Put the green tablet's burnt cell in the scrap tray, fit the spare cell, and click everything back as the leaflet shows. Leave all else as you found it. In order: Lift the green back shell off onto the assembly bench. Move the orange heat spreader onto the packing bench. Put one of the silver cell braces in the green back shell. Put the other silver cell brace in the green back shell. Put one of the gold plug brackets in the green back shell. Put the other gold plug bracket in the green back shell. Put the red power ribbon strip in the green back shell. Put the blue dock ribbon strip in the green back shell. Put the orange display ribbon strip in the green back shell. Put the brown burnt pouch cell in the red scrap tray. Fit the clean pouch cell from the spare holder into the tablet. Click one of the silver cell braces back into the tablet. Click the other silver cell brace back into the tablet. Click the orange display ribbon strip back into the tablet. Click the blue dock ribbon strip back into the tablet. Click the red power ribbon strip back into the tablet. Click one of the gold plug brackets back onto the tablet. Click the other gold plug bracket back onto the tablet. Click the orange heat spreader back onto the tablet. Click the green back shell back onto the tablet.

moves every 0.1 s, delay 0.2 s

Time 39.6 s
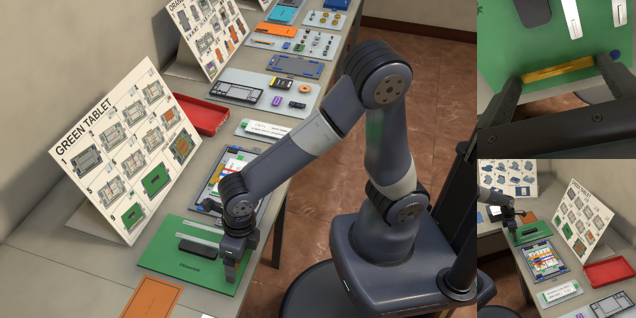C543 R498722398500600500533500594090e558606415

hold
R501493501
R500486502
R498483508
R497483517
R494482530
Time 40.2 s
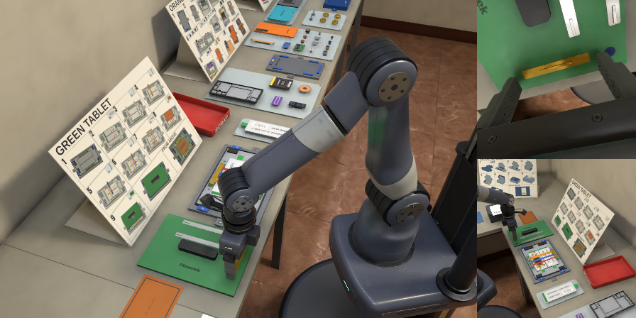C543 R498717399500600500533500594090e561605416

R492482541
R490488547
R490495548
R490500549
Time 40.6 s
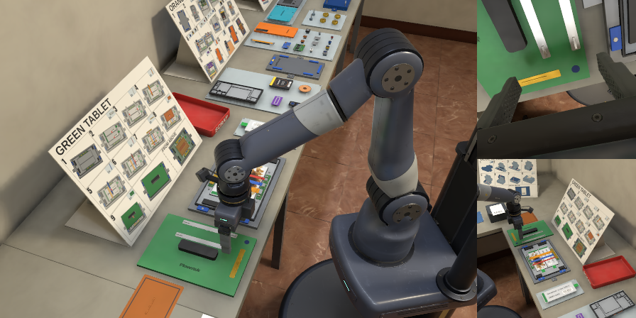C543 R495710415500600499533501594090e563603422

R490500551
R491500549
R490500550
R490500549
